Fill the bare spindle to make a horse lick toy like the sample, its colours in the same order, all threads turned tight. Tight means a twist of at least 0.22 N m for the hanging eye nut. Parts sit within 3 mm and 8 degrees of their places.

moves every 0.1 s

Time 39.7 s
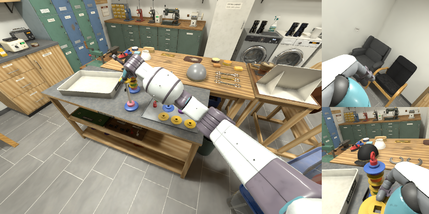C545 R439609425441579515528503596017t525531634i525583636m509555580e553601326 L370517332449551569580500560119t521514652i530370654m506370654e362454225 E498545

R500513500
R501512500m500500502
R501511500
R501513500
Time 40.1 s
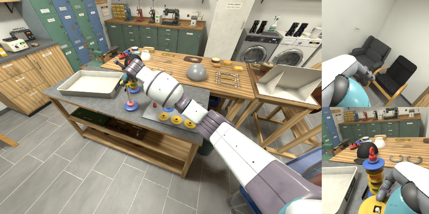C545 R439613425441579515528503596017t525531634i525583636m509555582e553603324 L370517332449551569580500560119t521513652i530370654m506370654e362454225 E498545

R500521500
R500529500e501510494
R500536500e502512492
R500540500e500514490
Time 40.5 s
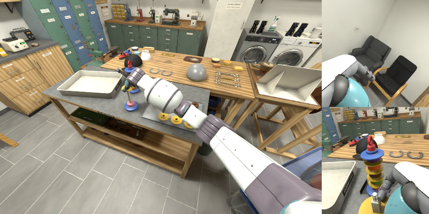C545 R439624425441579515528503596017t525531634i525583636m509555583e553608322 L370517332449551569580500560119t521513652i530370654m506370654e362454225 E498545

R500545500e498517489
R500544500e498516489
R501544500e497515489
R500541500e496513490
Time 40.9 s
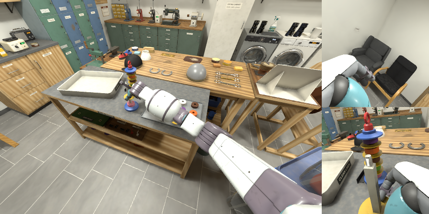C545 R439643425441579515528503596018t525531634i525583636m509555583e552614317 L370517332449551569580500560119t521514652i530370654m506370654e362454225 E498545

R500536499e496511492
R500527500
R500517500
R500511500
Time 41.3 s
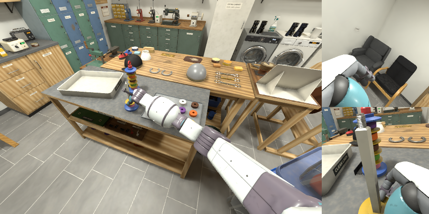C545 R440657425441579515528503596018t525531634i525583636m509555583e551618314 L370517332449551569580500560119t521513652i530370654m506370654e362454225 E498545

R500504500
hold
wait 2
Rt500501499i500498499
R501499500t500501500i500499500
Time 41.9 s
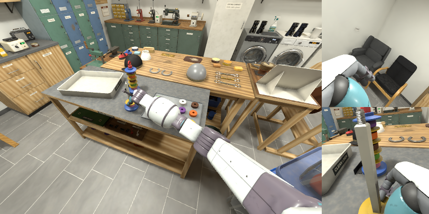C545 R440657425441579515528502596018t525531634i525583636m509555583e550619314 L370517332449551569580500560119t521513652i530370654m506370654e362454225 E498545

Rt500499500i500501500
R502498499
R506492498t500498500i500502500
R510487498t500497500i500504500m500500502
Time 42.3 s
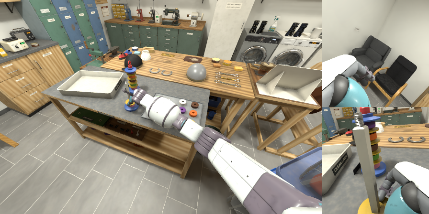C545 R440656425441579515528503596019t525531634i525584636m509555583e552619314 L370517332449551569580500560119t521513652i530370654m506370654e362454225 E498545

R511485498t500494500i499506499m500499506
R510487497t499496500m500500507
R506492498m500500506
Ri500501500m500500504
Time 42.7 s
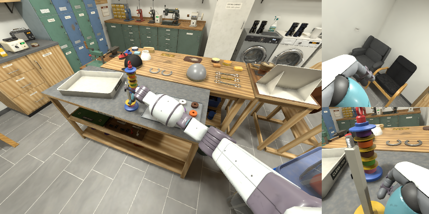C545 R444650424441579515528502596027t524525634i525590635m509555589e556618314 L370517332449551569580500560119t521514652i530370654m506370654e362454225 E498545

Rm500499503
hold
Rm500500501
Rt501498504i499505507
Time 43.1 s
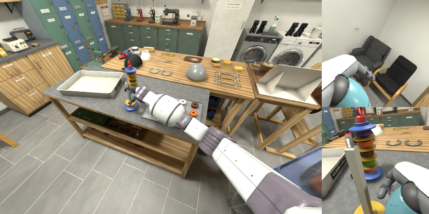C545 R445650424441579515528503596027t524525634i525590635m509554592e556618314 L370517332449551569580500560119t521513652i530370654m506370654e362454225 E498545

Rt501488514i497516516
Rt502473519i497530518
Rt498467514i498528511
Rt498475504i500521501
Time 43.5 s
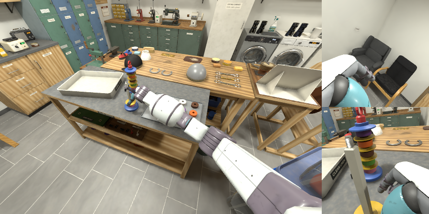C545 R445650424441579515528503596067t525500653i521621654m509554593e556618314 L370517332449551569580500560119t521514652i530370654m506370654e362454225 E498545

Rt497488499
Rt498494499
hold
hold
R506492499t500509501i500490502
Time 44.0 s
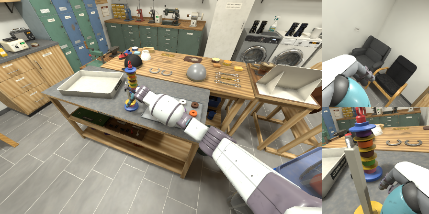C545 R445650424441579515528503596085t521486652i522629653m509554593e556618314 L370517332449551569580500560119t521514652i530370654m506370654e362454225 E498545

R513484498t500513501i500486502e516495503
R523478501t500514501i500485501e524491505
R532479507500499500500t500506500i500494500
R538487517500497501500t500505500i500496500
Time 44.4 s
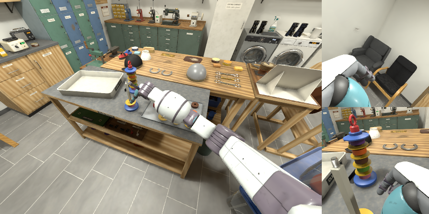C545 R454642424441579515528502596063t522501653i522613654m509554593e565615315 L370517332449551569580500560119t521513652i530370654m506370654e362454225 E498545

R541498525500495502500t500504500i500497500
R543506527500494502500t500508501i500493501m500500498
R545508525501494502500t500502500i500498500m500500501e529489501
R546509522501494503500i500501500m500500501e529489500
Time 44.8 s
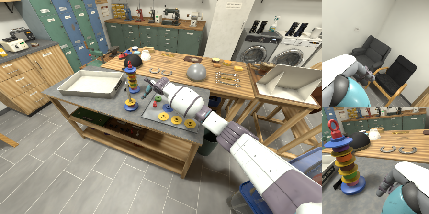C545 R472643434438578511520502598055t522506654i522608655m509554592e577611315 L370517332449551569580500560119t521514652i530370654m506370654e362454225 E498545

R548510519501494503500e528490498
R548511517501495502500e525491497
R548512515501495502500
R545513513501494502500
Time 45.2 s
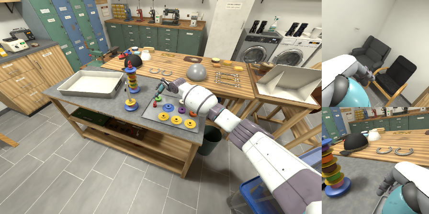C545 R490647441435576508513501599058t522505653i522611655m509554593e587607315 L370517332449551569580500560119t521514652i530370654m506370654e362454225 E498545

R541512511501495502500
R532508508501497502500
R522506505500498501500
R510503502
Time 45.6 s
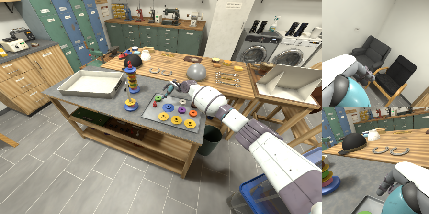C545 R506651445432574504506500600058t522505653i522611655m509554593e592606313 L370517332449551569580500560119t521514652i530370654m506370654e362454225 E498545

R503501501500499500500
hold
hold
R491506501t500503500i500498500
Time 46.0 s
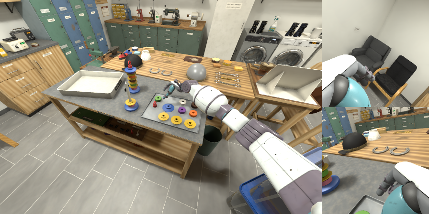C545 R507651445432573504505500600058t522505653i522611655m509554593e592606313 L370517332449551569580500560119t521513652i530370654m506370654e362454225 E498545

R482513502t500506500i500495500
R475518502
R476518503t500505500i500495500
R482517502t500505500i500495500e484503504
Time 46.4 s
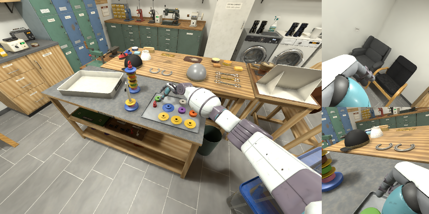C545 R498658446432573504505500600049t522510653i522606655m509554593e584608315 L370517332449551569580500560119t521514652i530370654m506370654e362454225 E498545

R489517501i500495500
R495516501t500505500i500495500
R498515500i500495500
R499509500t499504500i499495500
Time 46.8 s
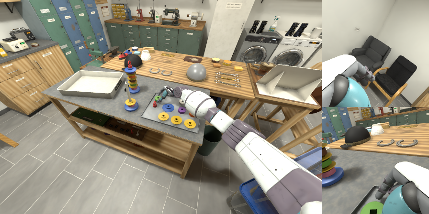C545 R495665447432574504505500600041t522516653i522600655m509554593e579610316 L370517332449551569580500560119t521514652i530370654m506370654e362454225 E498545

Rt500504500i500495500
Rt500504500i500495500
Rt500504500i501495500
Rt500499500i500499500
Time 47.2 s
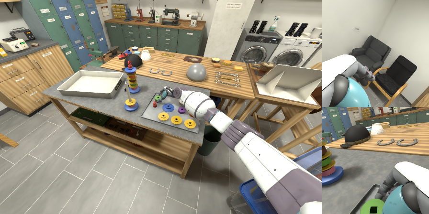C545 R495665447432574504506500600035t521519653i522595655m509554593e579610316 L370517332449551569580500560119t521513652i530370654m506370654e362454225 E498545

Rt500504500i500495500m500500499
Rt501510499i501490499m500499496
Rt501515498i502486498
Rm500500496
Rt501516498i502485498m500500496
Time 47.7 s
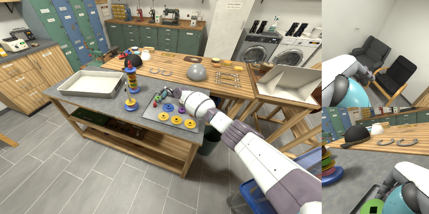C545 R495666447432574504506500600033t522520653i522593655m509554589e579610316 L370517332449551569580500560119t521513652i530370654m506370654e362454225 E498545

R500498500m500500496
R500489500m500500496
R500477500m500500496
R498468499
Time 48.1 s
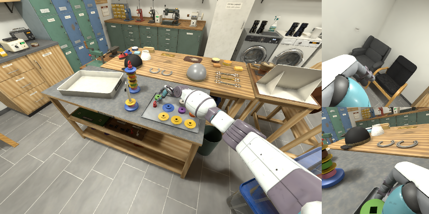C545 R495663447432574504506500600033t521520653i522593655m509554585e581609316 L370517332449551569580500560119t521513652i530370654m506370654e362454225 E498545

R495465497m500500496
R490463496500502500500e510489503
R485461495500504500500e508490503
R479457492500506500500m500501498e504494503
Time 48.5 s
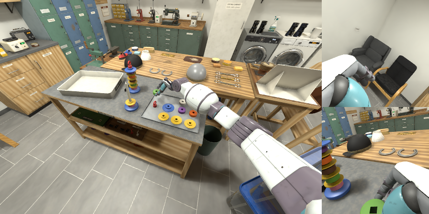C545 R491645445433574506509500600033t521520653i522593655m509554580e585605317 L370517332449551569580500560119t521514652i530370654m506370654e362454225 E498545

R476453490500508500500e500496503
R474450488500509500500e496496504
R473450487500509501500e492495505
R471455483500508500500e488497506
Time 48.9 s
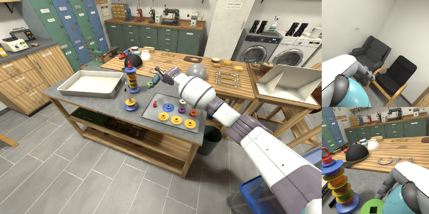C545 R480625441434573515521500598033t521520653i522593655m509555579e584603319 L370517332449551569580500560119t521513652i530370654m506370654e362454225 E498545

R469456480500508500500e485497507
R468460476500509500500e483499506
R467464472500509500500e481500505
R466473466500508500500e480504503
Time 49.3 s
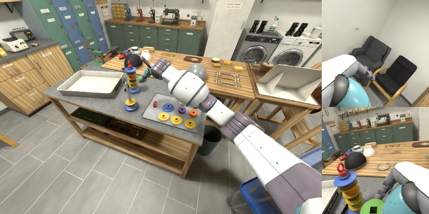C545 R469609433436573522532500595033t521520653i522593655m509555579e577603321 L370517332449551569580500560119t521514652i530370654m506370654e362454225 E498545

R469482463500507500500e480506501
R476493468500506500500e484508499
R483497478500504500500
R491502488
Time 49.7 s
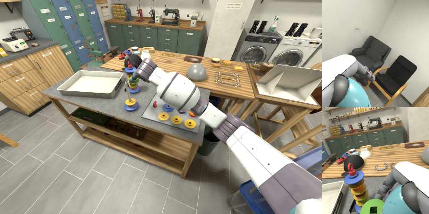C545 R457602419438573530543499590033t521520653i522593655m509555579e570606321 L370517332449551569580500560119t521514652i530370654m506370654e362454225 E498545

hold
hold
hold
R490500504
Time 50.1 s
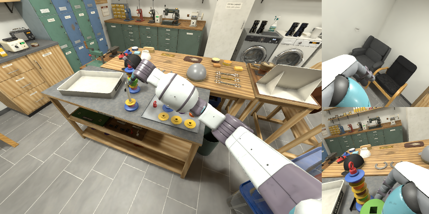C545 R456603417438573529543499591033t521520653i522593655m509555579e569606321 L370517332449551569580500560119t521513652i530370654m506370654e362454225 E498545

R479501509499499499500
R472502511
R473502512e475491508
R479501510
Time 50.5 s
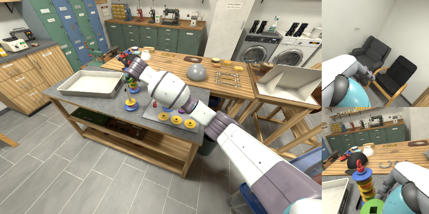C545 R446604422439574528542500591033t521520653i522593655m509555579e560604324 L370517332449551569580500560119t521514652i530370654m506370654e363454225 E498545

R486500507500500500500
R493504503
R496506501
R499510501
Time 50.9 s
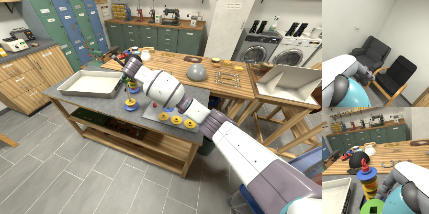C545 R441605424439574528541500591033t521520653i522593655m509555579e555603325 L370517332449551569580500560119t521514652i530370654m506370654e362454225 E498545

R500512500
R500513500
R500513500
R500514500t502515498m500501500
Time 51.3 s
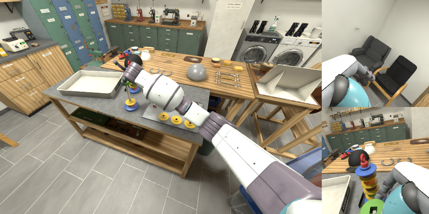C545 R441611424439574528542500591033t521520653i522593655m509555579e555605323 L370517332449551569580500560119t521514652i530370654m506370654e362454225 E498545

R500518500e503505497
R500528500
R501537500
R500544500
